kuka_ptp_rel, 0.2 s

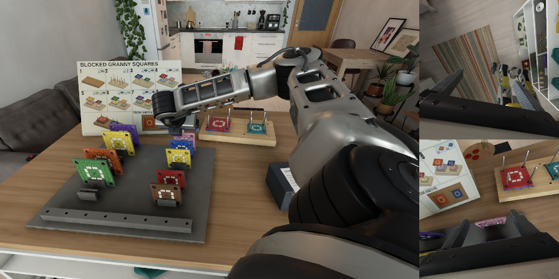R joints 106 65 -121 101 -132 79 -76, 505 -475 107, 37 -60 -71, -85 -52 0, 90. L joints 117 83 -87 127 -68 112 -132, 290 330 241, 0 0 -100, 0 -100 0, 110. Torso joints 406. Base. Head -53 34. Camera 93 -71 448, 49 -66 -56, -80 -60 0

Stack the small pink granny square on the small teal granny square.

R: PTP_REL {A1 -1.59, A2 -0.38, A3 -0.35, A4 -0.27, A5 -1.00, A6 -0.96, A7 1.47}
